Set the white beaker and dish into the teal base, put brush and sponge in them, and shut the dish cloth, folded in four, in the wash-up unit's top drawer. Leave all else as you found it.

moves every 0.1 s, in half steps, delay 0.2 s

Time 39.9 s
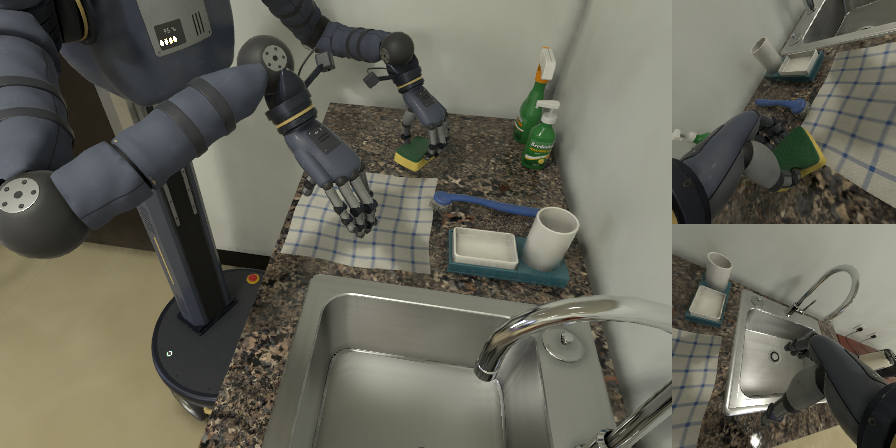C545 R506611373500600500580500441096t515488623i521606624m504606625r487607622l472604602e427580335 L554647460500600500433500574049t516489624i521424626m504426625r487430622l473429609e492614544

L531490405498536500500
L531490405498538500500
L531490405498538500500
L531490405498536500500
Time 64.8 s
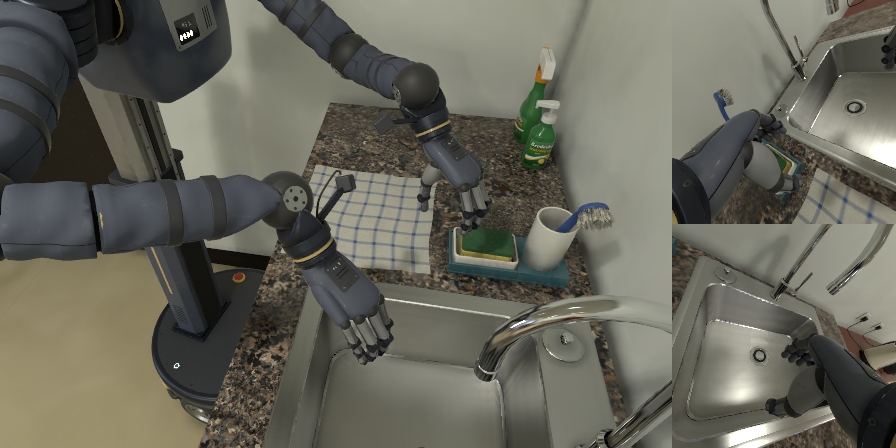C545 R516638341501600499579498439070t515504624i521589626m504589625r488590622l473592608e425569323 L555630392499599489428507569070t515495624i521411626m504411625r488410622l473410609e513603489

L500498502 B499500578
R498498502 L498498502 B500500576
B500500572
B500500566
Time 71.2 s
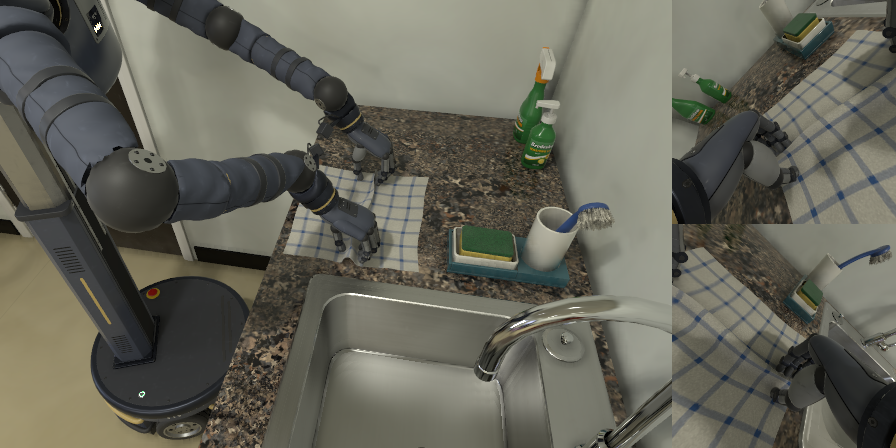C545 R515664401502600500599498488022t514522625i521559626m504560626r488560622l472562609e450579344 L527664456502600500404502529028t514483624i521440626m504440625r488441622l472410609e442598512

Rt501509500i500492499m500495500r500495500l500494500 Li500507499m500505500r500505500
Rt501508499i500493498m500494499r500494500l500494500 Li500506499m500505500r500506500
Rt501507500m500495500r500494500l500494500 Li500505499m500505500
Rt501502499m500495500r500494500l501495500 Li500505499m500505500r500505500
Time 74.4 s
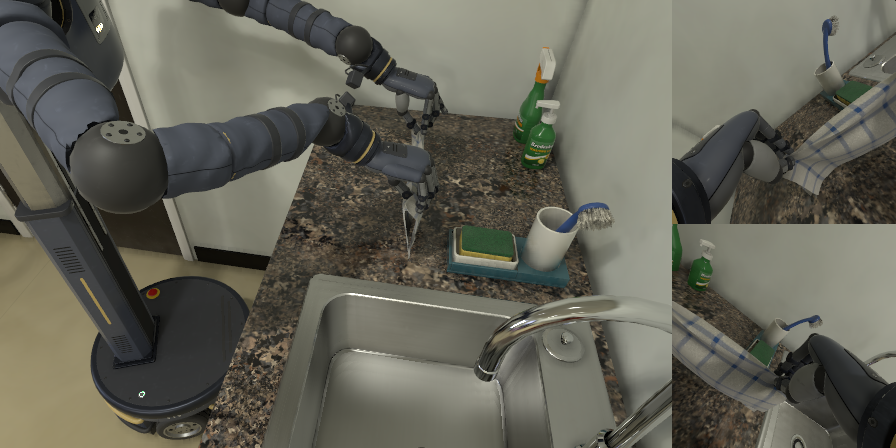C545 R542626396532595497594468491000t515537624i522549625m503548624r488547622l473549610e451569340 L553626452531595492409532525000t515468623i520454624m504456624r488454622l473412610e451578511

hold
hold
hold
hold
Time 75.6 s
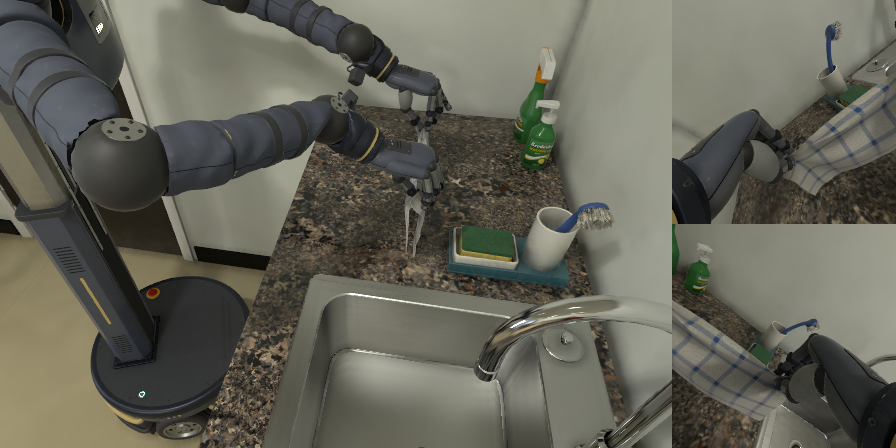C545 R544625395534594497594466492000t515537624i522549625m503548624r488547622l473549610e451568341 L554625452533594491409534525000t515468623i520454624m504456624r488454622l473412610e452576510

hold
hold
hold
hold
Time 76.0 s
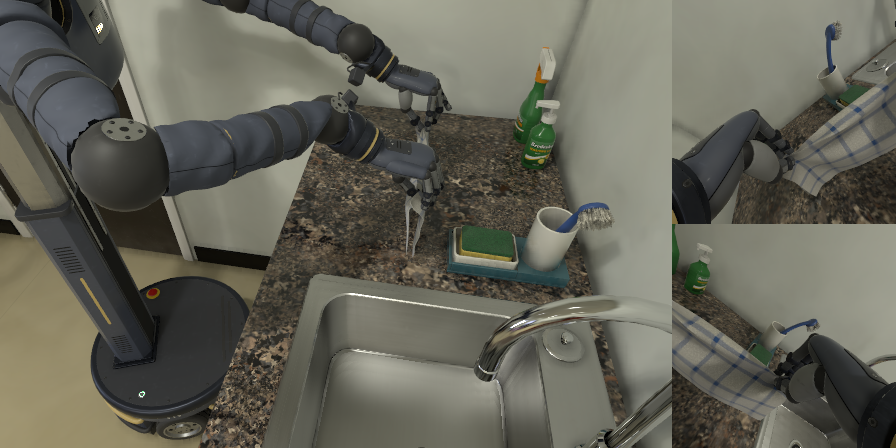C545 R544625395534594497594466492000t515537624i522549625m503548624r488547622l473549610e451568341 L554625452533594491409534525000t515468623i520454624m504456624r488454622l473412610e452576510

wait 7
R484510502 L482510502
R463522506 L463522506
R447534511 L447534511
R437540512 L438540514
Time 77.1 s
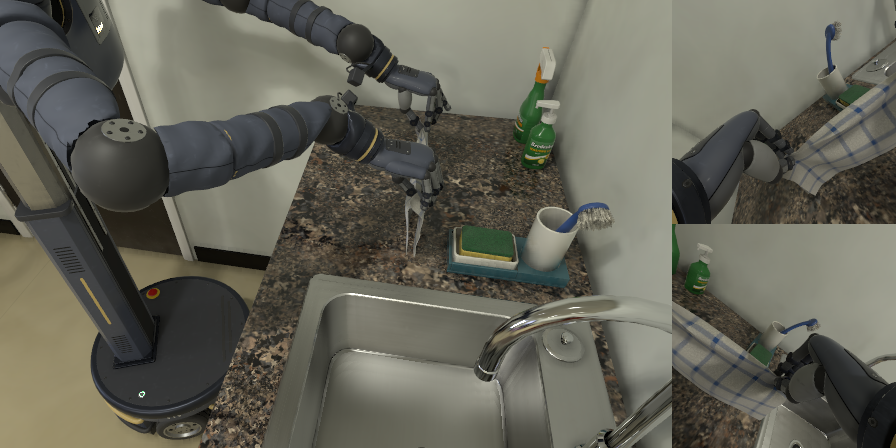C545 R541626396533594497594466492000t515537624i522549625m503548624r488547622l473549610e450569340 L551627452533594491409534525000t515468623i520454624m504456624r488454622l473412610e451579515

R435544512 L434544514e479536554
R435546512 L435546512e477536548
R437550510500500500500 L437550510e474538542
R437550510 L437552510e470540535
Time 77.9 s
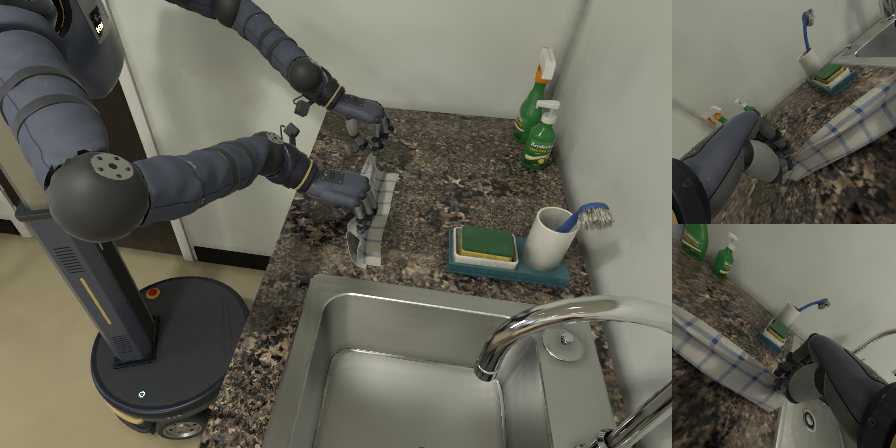C545 R516645400534594497594466492000t515537624i522549625m503548624r488547622l473549610e443576337 L526645457533594491409534525000t515467623i520454624m504455624r488454622l473412610e441594533

R447556509 L449556509e466536517
R453554509 L453552509e469534513
R465542507 L463540506e477524508
R476526504 L477528506
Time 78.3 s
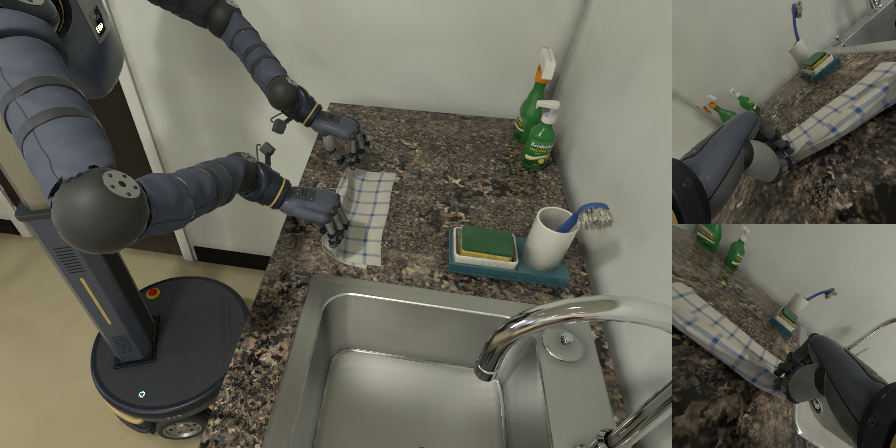C545 R502658403534594497594466492000t515537624i522549625m503548624r488547622l473549610e441584338 L512658459533594491409534525000t515467623i520454624m504455624r488454622l473412610e432604538

R488512501 L490514503
hold
hold
hold
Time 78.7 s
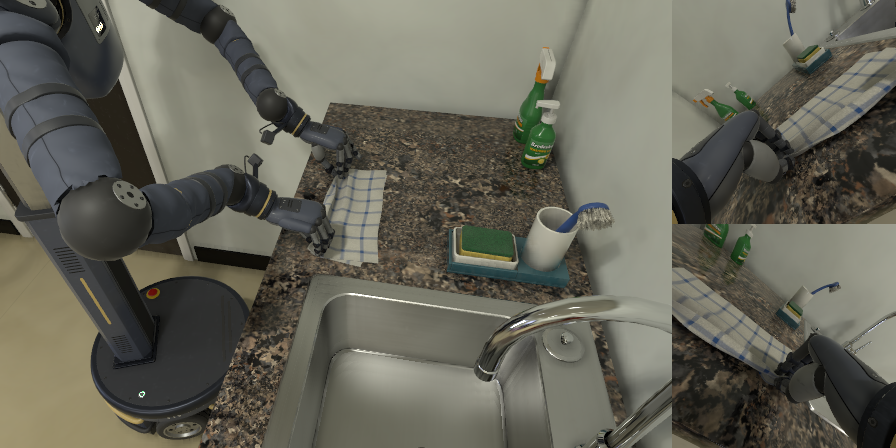C545 R498663404534594497594466492000t515537624i522549625m503548624r488547622l473549609e441586339 L508663460533594491409534525000t515467623i520454624m504455624r488454622l473412610e430606539

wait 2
R500496500t502521491i498487494m501499499r499504501l498503501 L500498500t502480493i499511495m500502498r499497500
R500488500t500500499i500508501m500514502r498519502l496515503 L500490500t501494498i501494501m499488501r498488502l499501500
R500468500t500476501i500527502m500531502r497538502l497533502 L500474500t500511501i501475502m500475502r499475501l500505500
R502448500t500466501i501538500m500533501r499535499l501537498 L498456502t500518501i500472501m500470502r498470501l501508500
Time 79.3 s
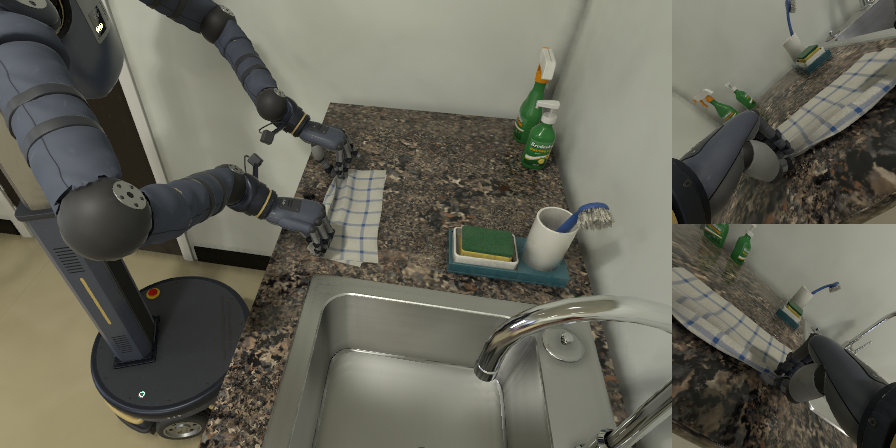C545 R498662403534594497594466492000t515538623i522551626m504551624r487553623l471553611e441585339 L508662460533594491409534525000t515466623i521452625m504453624r487451622l472413610e430606539

R505434509500492502500t500468501i499532499r502520498l503524497e502460484 L483442508499498494500t500520502m501481500r500477500l501504499
R511432515495484506500t500484500m501515499r503510497l502512497 L464442521497494488500t500511501i500487499m500488499r500490499l500500498
R518454524493474509500l502505498 L441466532496490480500t500504500i500495499r502498498e453520546
R523482530493468513500m500505500l501503499 L423494543497488472500r501500499e429538547
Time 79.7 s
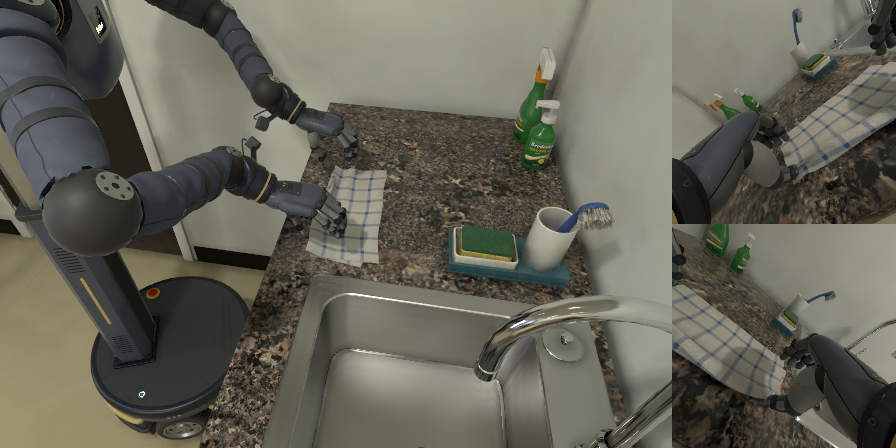C545 R499651404533594498594467496063t515506625i522587626m504583626r486586623l471588610e440580336 L506652461536593491410537524043t515483624i521425626m504426626r486422623l473421610e430604542

R527496531492466515500r500501500 L413508546495488469500m500499500e413544544
R527500533493466513500 L413514548495488469500e408542539
R525500533493466513500 L415522548495488467500e408536533
R525500533493466513500 L419530548495490467500e415528528
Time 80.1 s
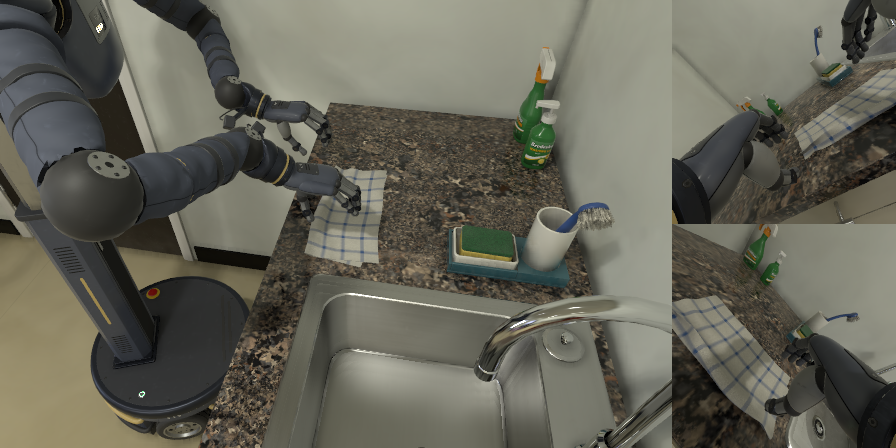C545 R504647411524597498595477520070t515504625i521589625m504589625r488590621l472591609e443574336 L490650471555583492418555514048t515485624i521422625m504421625r487421622l472419609e416610552

R525500531493466513500 L435544552495492469500e428518521
R525500531491466513500 L453560552495496473500e445512513
R527500531491466513500 L477572546496502480500e469508505
R527500533493466513500 L498578540497504486500e490508495
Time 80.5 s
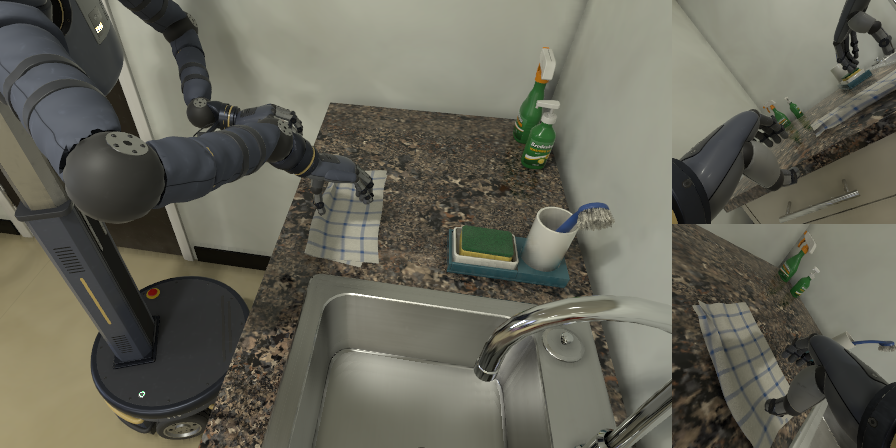C545 R509647418514599497588489545070t515504625i521589625m504589625r488590622l472591608e449571339 L475657482573568494432573507049t515485624i521422625m504421625r487421622l472419609e398616559

R527500533493466513500 L513578535499506492500
R525500533493466513500 L521574530501508494500
R523500532493466513500 L521570528500508496500
R523500530493464513500 L520566526498506496500
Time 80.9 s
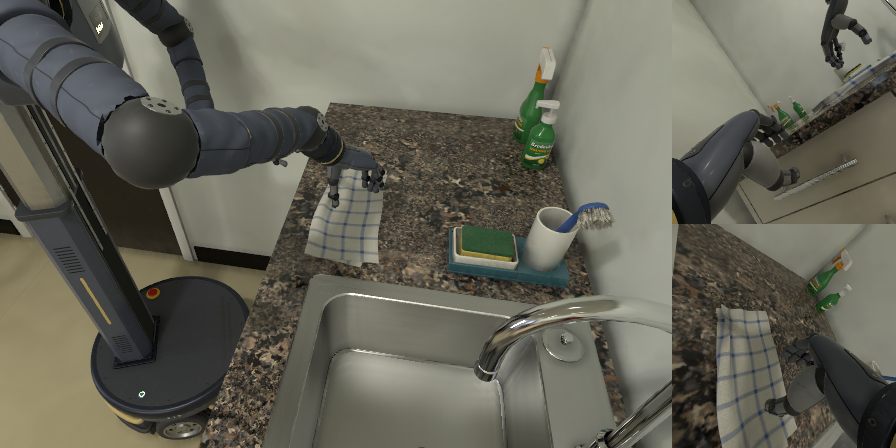C545 R514647425505600493574500567070t515504625i521589625m504589625r488590622l472591608e457565347 L476673490579560490440580508049t515485624i521422625m504421625r487421622l472419609e395618558

R520504524497464510500 L516550520498504498500
R514510517501464506500 L511534513500504498500
R505518509508464503500 L505516507
R500524500512464501500
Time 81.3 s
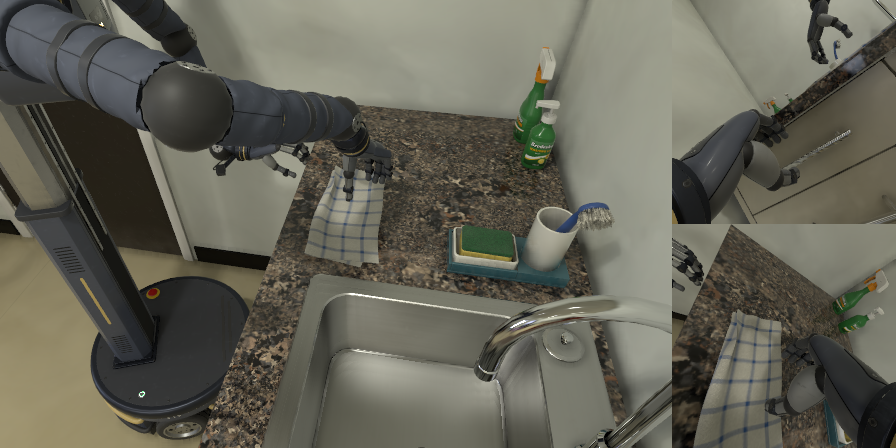C545 R519648431499600490554509584070t515504625i521589625m504589625r488590622l472592608e465561357 L480685495580558486443582510049t515485624i521422625m504421625r487421622l472419609e398621552

R498524496512466499500
R498520498510470499500
R500516500508478499500
R500510500506484499500
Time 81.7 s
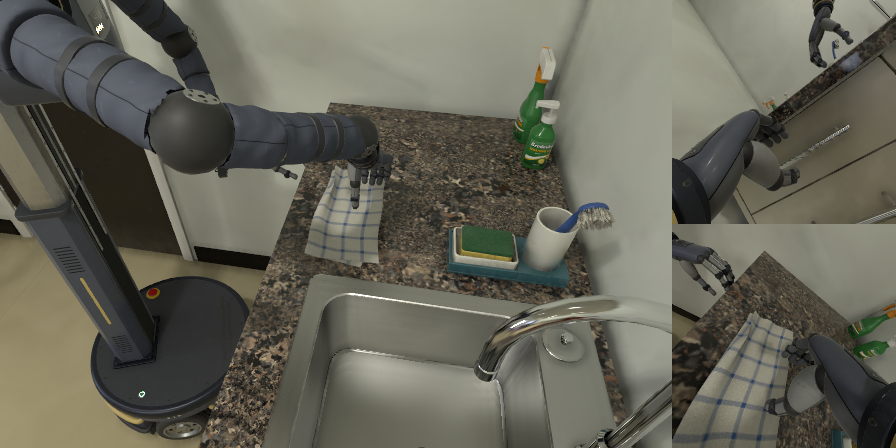C545 R519653431500600498530502595070t515504625i521589625m504589625r488590622l472592608e465569358 L480687496581557485444582510049t515485624i521422625m504421625r487421622l472419609e398621551

hold
R498502500502498500500
hold
hold
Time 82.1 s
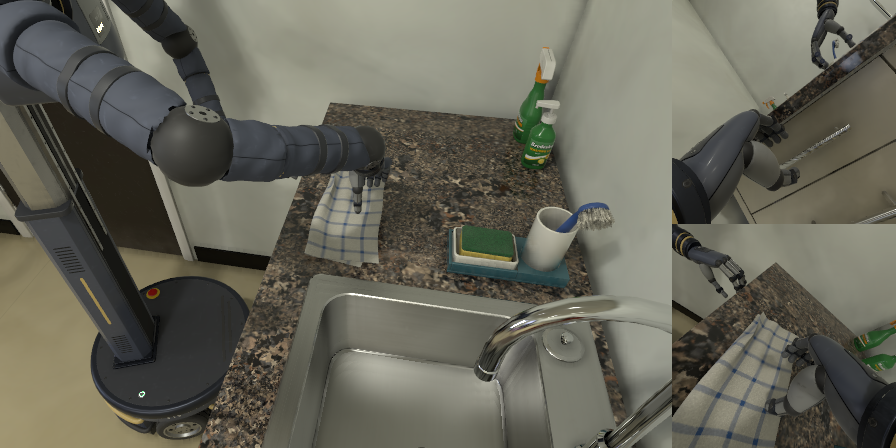C545 R519655431501600502521498598070t515504625i521589625m504589625r488590622l472592608e463575358 L480687496581557485444582510049t515485624i521422625m504421625r487421622l472419609e398621551

R492514503t500503500i500496500m500496500r500496500l500496501 L517512494t500496500i500504500m500504500r500505500l500504500
R483530508i500495500m500495500r500495500l500495501 L533524489t500495500i500505500m500505500
R481540508t500503500i500495500m500495500r500495500l500495500 L542528486r500505500l500504500
R485540505t500503500i500495500m500495500r500495500l500496500 L541530488t500496500i500504500m500505500r500506500l500504500
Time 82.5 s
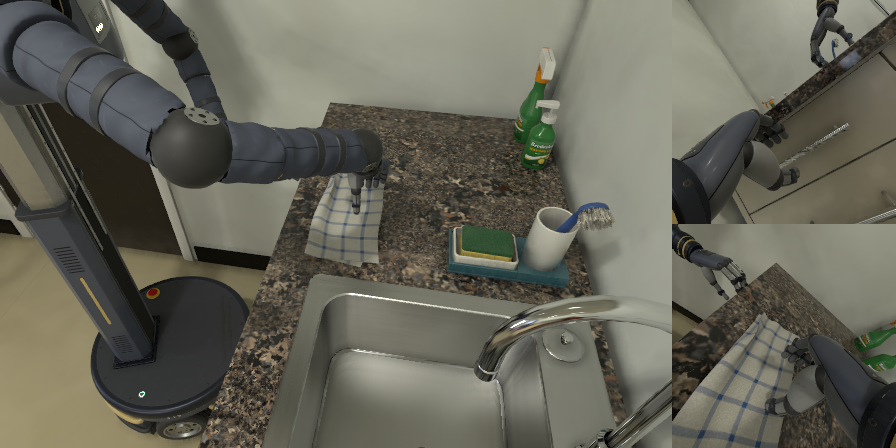C545 R518657432501600502521498598067t515505625i521587625m504587625r488588622l472589609e463575358 L482688495581557485444582510045t515483624i521424625m504423625r487423622l472421609e399622550

R492534501t500503500i500495500m500495500r500495500l500496500e503512510 L537526492t500497500i500504500m500505500r500506500l500505500
R496524502t500503500i500495500m500495500r500495500l500495500e503506508 L527518495t500497500i500504500m500505500r500506500l500505500
R498516500t499504500i500495500m500495500r500495500l500495500e500508504 L514510497t500496500i500504500m500505500r500506500l500505500
Ri500495500m500495500r500495500l500496500 Li500504500m500505500r500506500l500505500
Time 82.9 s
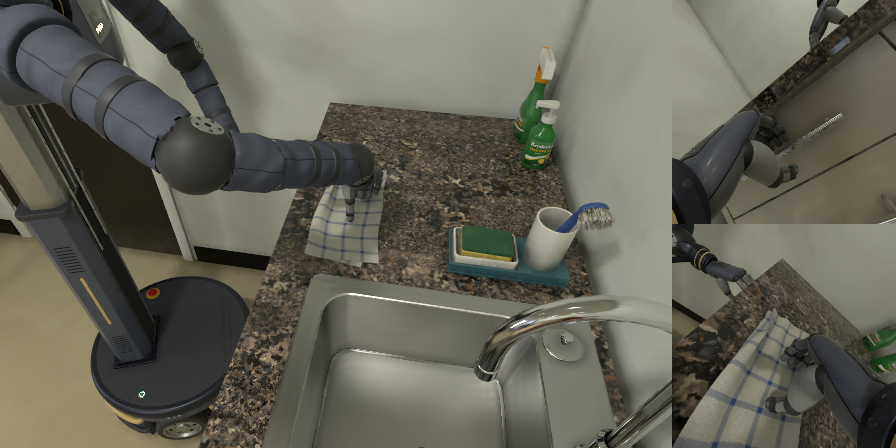C545 R516664433501600502521498598059t516507625i521581625m504581626r488581622l472583609e463579360 L491694493581557485444582510034t515479624i521429625m504430625r487431622l472426609e405625539

Rt500505500i500495500m500495500r500495500l500495500 Lt500496500i500504500m500505500r500506500l500505500
Ri500495500m500495500r500495500l500495500 Lt500496500i500504500m500505500r500506500l500505500
Ri500495500m500495500r500495500l500495500 Lt500496500i500504500m500505500r500506500l500505500
Rt499506500i500495500m500495500r500495500l500495500 Lt499496500i500504500m500505500r500506500l500506500
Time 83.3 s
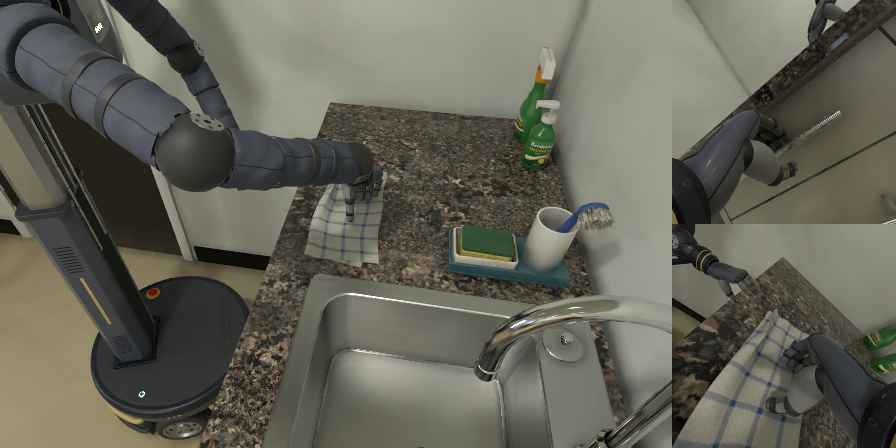C545 R516664433501600501521499598054t516506624i521575625m504576625r488575622l472577609e464578360 L492695492581557485444582510025t515475624i521434625m504436625r487438622l472432609e406625536

Rt499507500i500495500m500495500r500495500l500495500 Lt499496500i500504500m500505500r500506500l500506500
Ri500495500m500495500r500495500l500495500 Lt500496500i500504500m500505500r500506500l500506500
Rt500508500i500494500m500495500r500495500l500495500 Lt500495500i500504500m500505500l501506500
Rt500508500i500494500m500495500r500495500l500495500 Lt500495500i500504500m500505500r500501499l501506500
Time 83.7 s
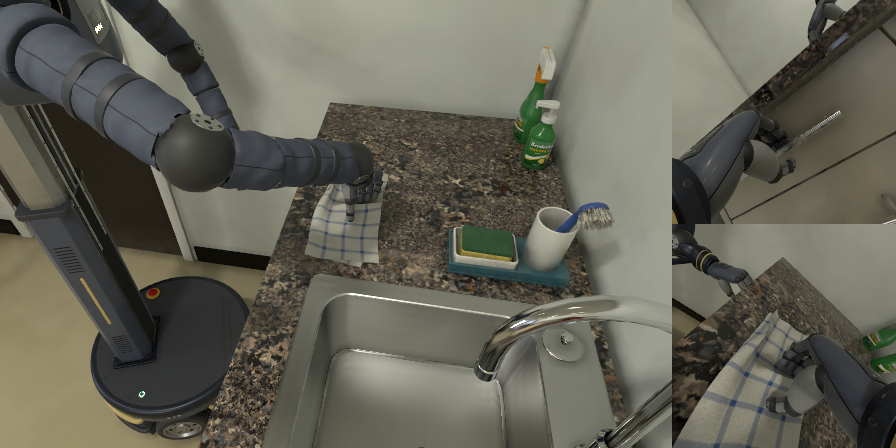C545 R516664433501600501521499598046t515508624i521569626m504569625r488568622l472570609e463579360 L492695492581557485444582510013t515469624i521440625m504443625r487446622l472440609e406625536

Rt500508500i500494500m500495500r500495500l500495500 Lt500495500i500504500m500505500l501500500
Rt500508500i500494500m500495500r500495500l500494500 L498502500t500495500i500505500m500504500
Rt500508500i500494500m500495500r500495500l500494500 L486504503t500495500i500505500
R496514498500500502500t500509500i500494500m500495500r500495500l501494500 L469502505t500495500i500505500
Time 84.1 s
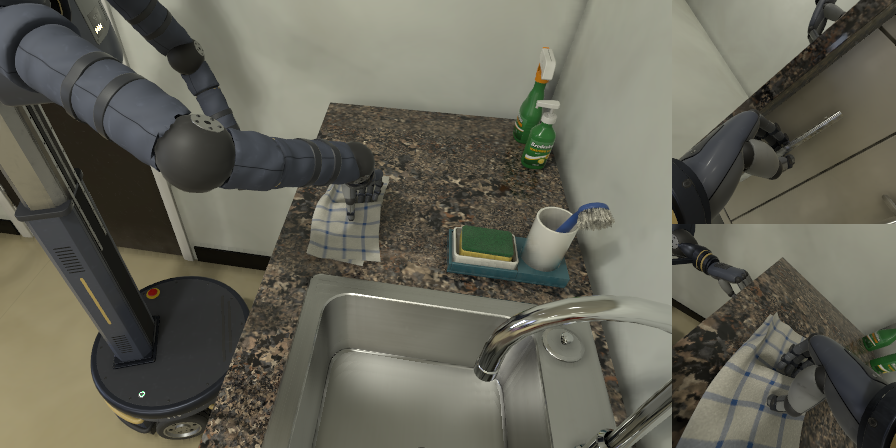C545 R516664433501600502521498598038t515511624i521564626m504563625r488563622l472564609e463579360 L492695492581557485444582511004t515464624i521444625m504448625r487446622l472442610e406625536

Rt500509500i500493499m500495500r500495500l501494500 L451502509t500495500i500501499
Rt500509500i500493499m500495500r500495500l500494500 L430502513t500495498i499507497m501505497r501505498l500502499
Rt500509500i500494500m500495500r500495500l500494500 L406502517t501486494i499514494m501509495r502507497e456496544
Rt499503500i500495500m500495500r500495500l500494500 L394502520t503477489i499519493m501512494r502508497l500503499
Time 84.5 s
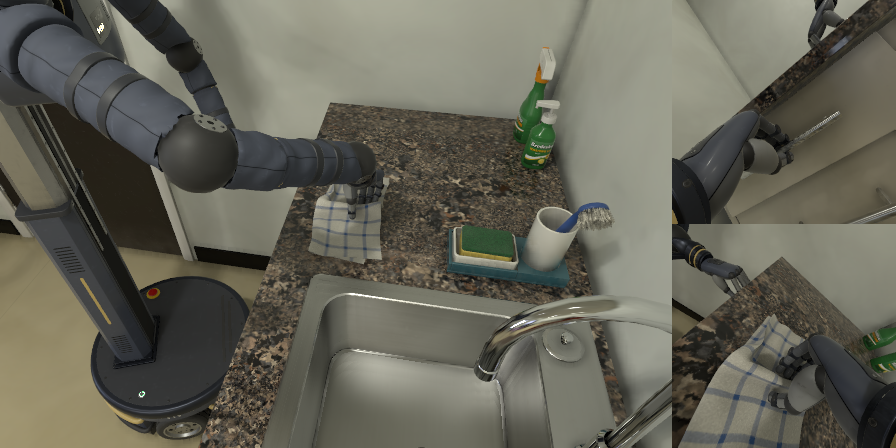C545 R516664433500600501522499598025t516516624i521555625m504556625r488556622l472556609e464578360 L484695494581557485444582511000t515459625i521442626m504446627r486442623l472441610e401625542

Rt500502500i500495500m500495500r500495500l500495500 L394502520t503474487
Ri500495499m500495500r500494500 L396502518t503475488i498515494m501508496
Ri500496499m500495500 L398502518
Rt501512499m500499500 L396500518l500502500
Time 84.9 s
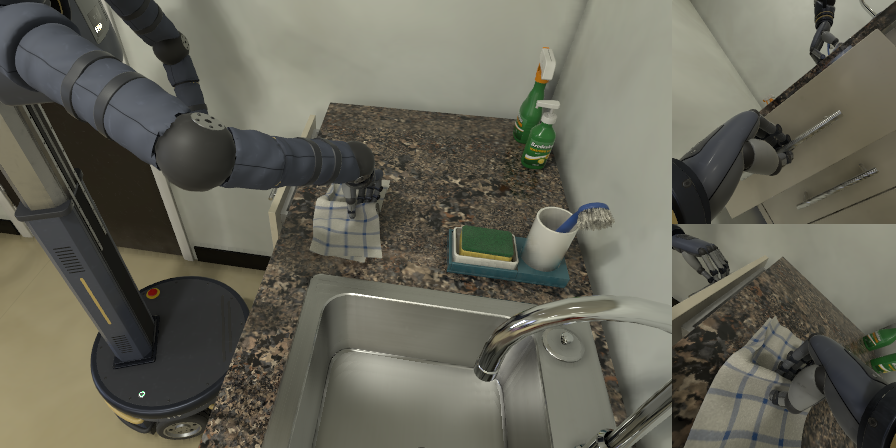C545 R516664433501600501521499598018t514517624i521550625m504550625r488550622l472549610e464578361 L462695498581557486444582511000t516458623i524446626m504450626r488445622l473442609e390624550

Rt502524496i499492497m500497498 L396500518
Rt503534491i499487494m501495496 L398500518
Rt504532490i498486493m501492497 L404500517e460494516
L414500516l501503499
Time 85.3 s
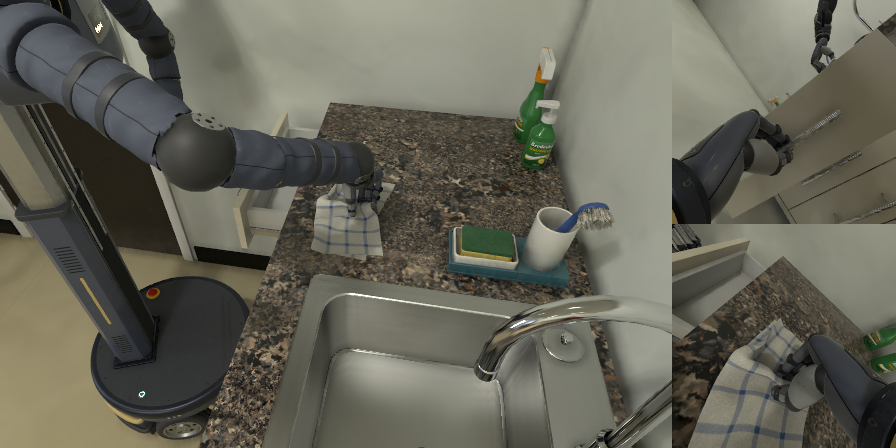C545 R516664433500600501521499598003t514528623i520545624m504547624r488547622l472549610e464578360 L443695501581557486444582511000t516458623i522446626m505449626r488445622l473442609e382623555

Ri500486493 L437500512
Rt503528490m500492497 L459500506
L482500502
hold
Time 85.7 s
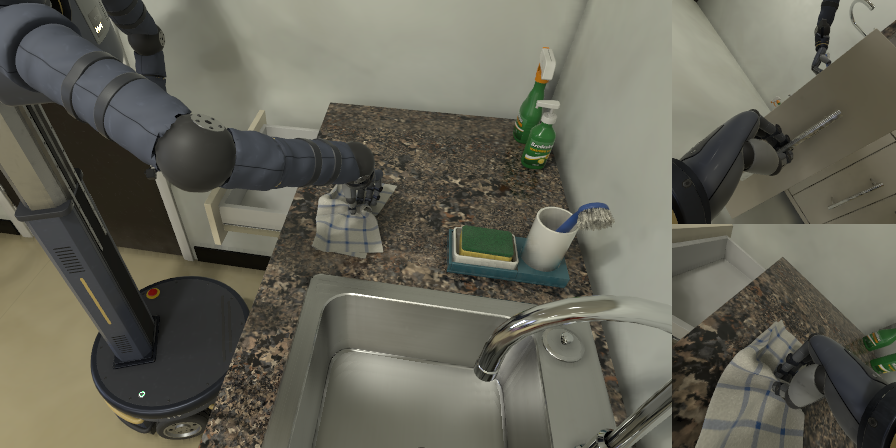C545 R516664433501600501521499598001t515530623i522546624m505546625r488547622l472549610e463578360 L427695504581557486444582511000t516458623i522446626m505450625r488445622l473443609e374622557

Rt503529489
hold
R498510498 Lt503475488m499506497l501502499
R498492498
R498472498
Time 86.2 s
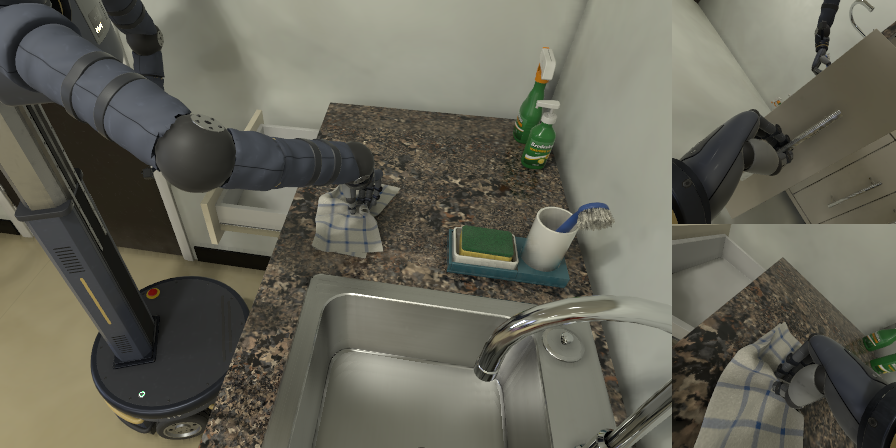C545 R516664433501600501521498598000t515531624i521546624m503546625r488547622l472549610e463578360 L425695504581557486444582511000t516458623i522446626m505450625r488445622l473442609e373622558

R500450500
R498438500m502492495 Ll501501500
R498444500
R500460498
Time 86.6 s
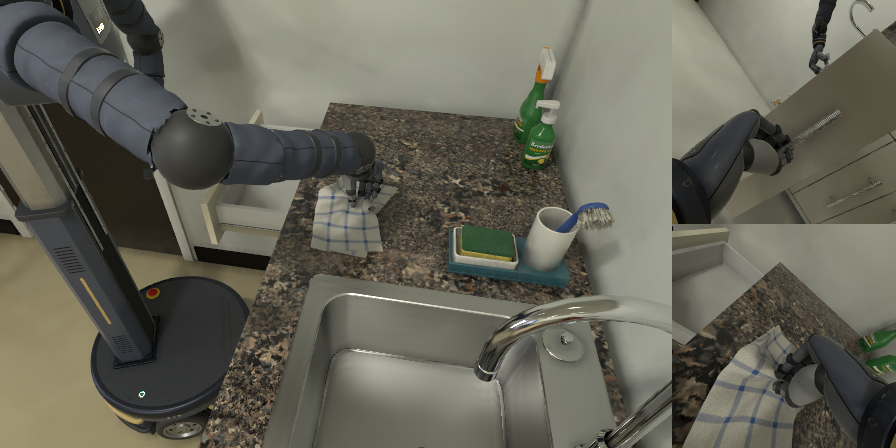C545 R516657433500600501521499598000t515531624i521546624m503547626r488547622l472549610e463575358 L426695504581557486444582511000t516458623i522446625m503450625r488445622l473442609e373622558

R500480500
hold
R500500500
hold
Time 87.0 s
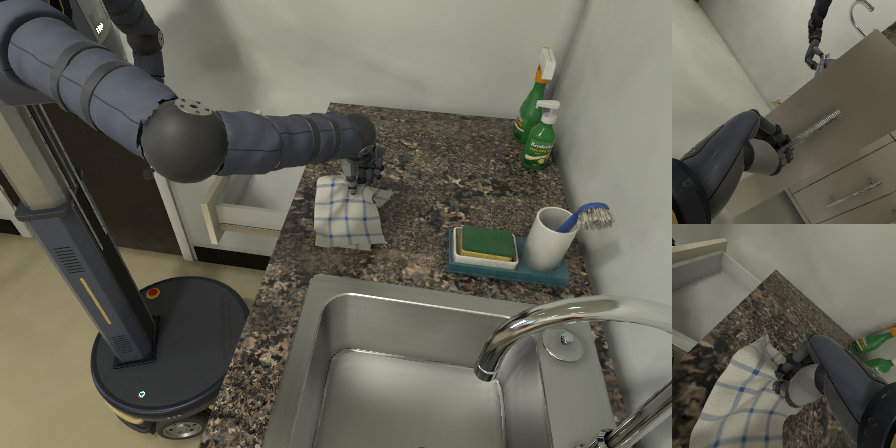C545 R515649433500600501521499598000t515531624i521546624m504547626r488547622l472549610e463571355 L426695504581557486444582511000t516458623i522446625m503450625r488445622l473442609e373622558

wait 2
R500478500e500484496
R500454500e499470490
R500430500e497462486
R498418500e497460486
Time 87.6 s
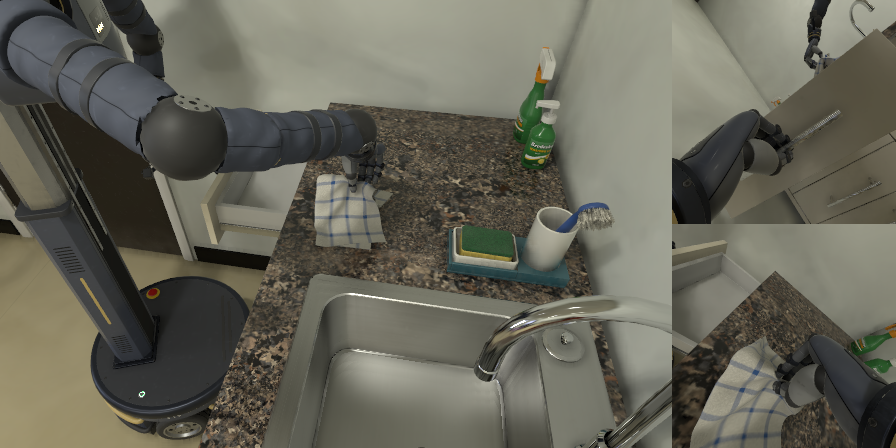C545 R516646433500600502521498598000t515531624i521546624m504547626r488547622l472549610e463570355 L426695504581557485444582511000t516458623i522446625m503450625r488446622l473442609e373622557

R498416500e495460485
R498424500e497466490 Lm501505498r500504498
R500440500
R500460500
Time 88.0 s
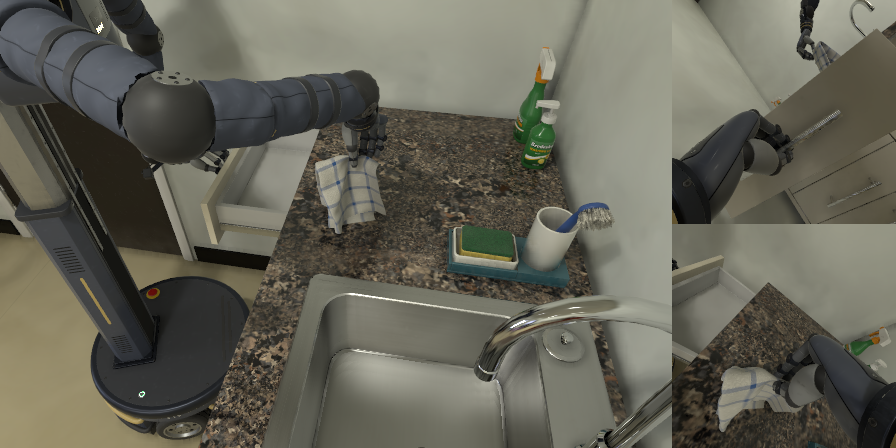C545 R515627433500600502521498598000t515531624i521546624m504547626r488547622l472549610e462559351 L426695504581557486444582511000t516458623i522446625m503450625r488446622l473442609e373622558

R500480500
hold
hold
hold
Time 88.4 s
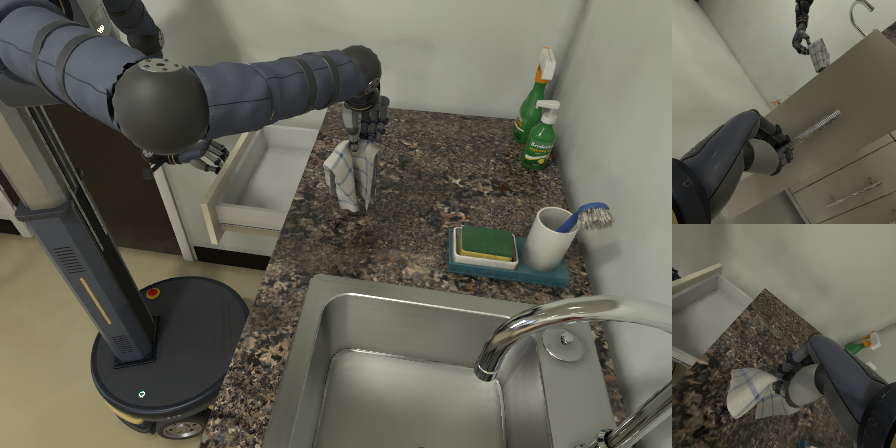C545 R515622433500600502521498598000t515531624i521546624m504547626r488547622l472549610e461557351 L426695504581557486444582511000t516458623i522446625m504450626r487446622l473442609e373622558

hold
hold
hold
hold
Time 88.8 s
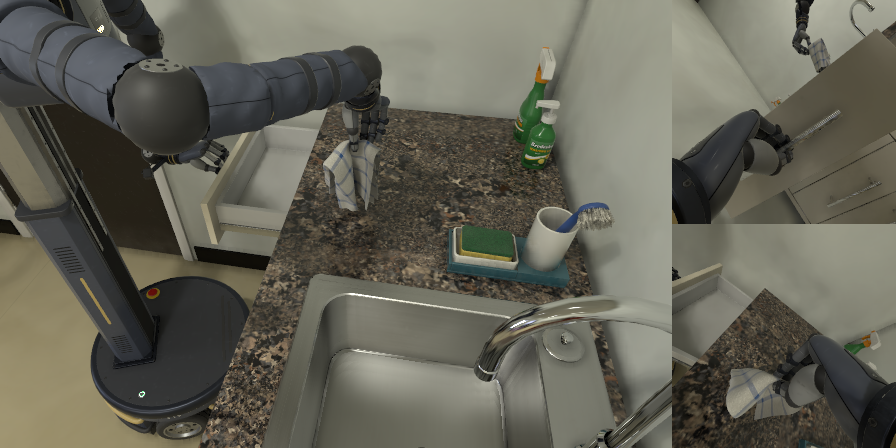C545 R516622433500600502521498598000t515531624i521546624m504547626r488547622l472549610e461557351 L426695504581557485444582511000t516458623i522446625m504450626r487446622l473442609e373622558

hold
hold
hold
hold
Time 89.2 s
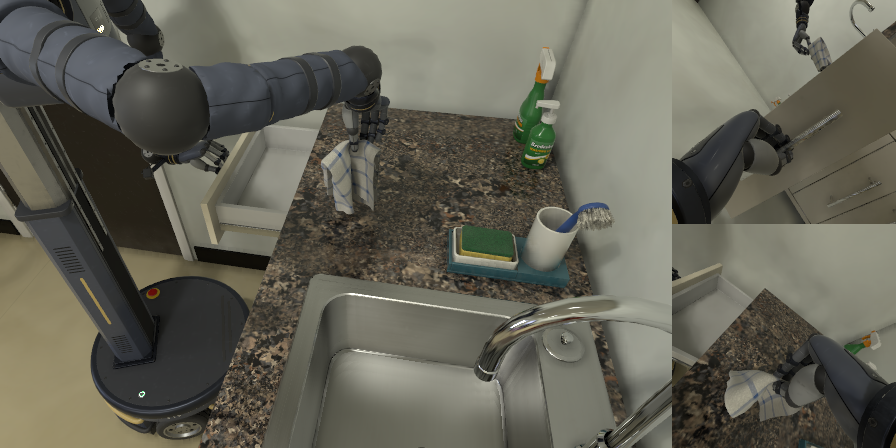C545 R516622433500600502521499598000t515531624i521546624m504547626r488547622l472549610e461557351 L426695504581557485444582511000t516458623i522446625m504450626r487446622l473442609e373622558

hold
hold
hold
hold
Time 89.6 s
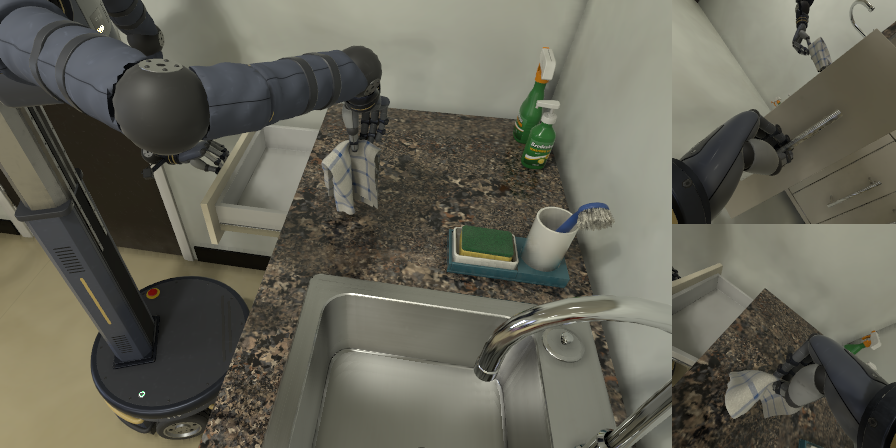C545 R515622433500600502521499598000t515531624i521546624m504547626r488547622l472549610e461557351 L426695504581557485444582511000t516458623i522446625m504450626r487446622l473442609e373622558

hold
hold
Lt504475488i498513495m501504498l500502499
hold
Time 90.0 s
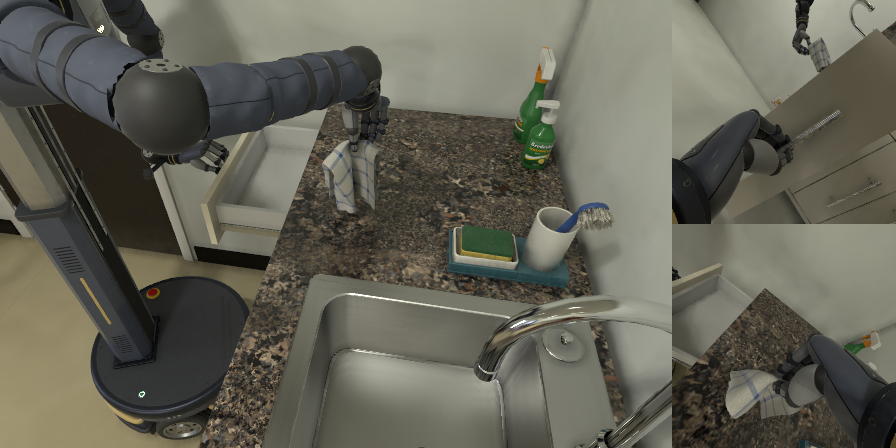C545 R515622433500600502521499598000t515531624i521546624m504547626r488547622l472549610e461557351 L426695504581557485444582511000t516458623i522446625m504450626r487446622l473442609e373622558

hold
hold
hold
hold
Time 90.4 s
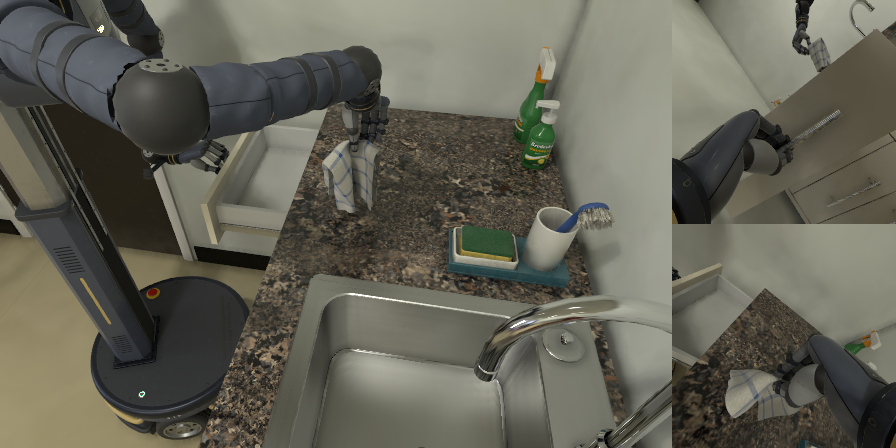C545 R516622433500600502521499598000t515531624i521546624m504547626r488547622l472549610e461557351 L426695504581557485444582511000t516458623i522446626m504450626r487446622l473442609e373622558

hold
hold
hold
hold
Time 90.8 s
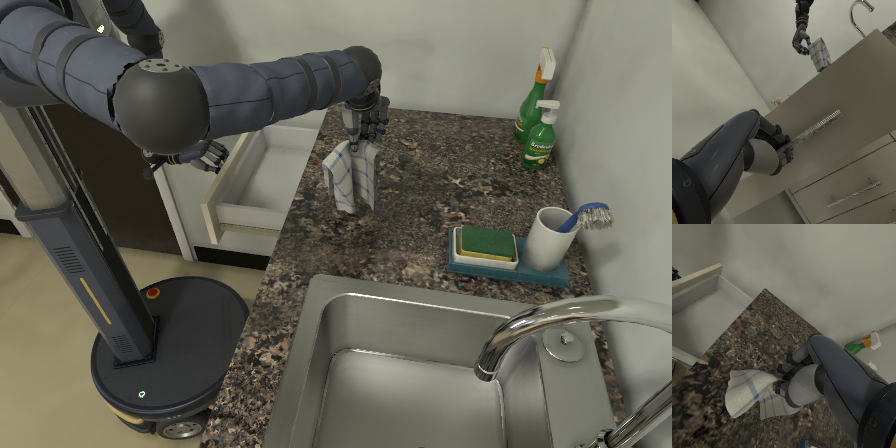C545 R516622433500600502521499598000t515531624i521546624m504547626r488547622l472549610e461557351 L426695504581557485444582511000t516458623i522446626m504450626r487446622l473442609e373622558

hold
hold
R498500504
R484502517
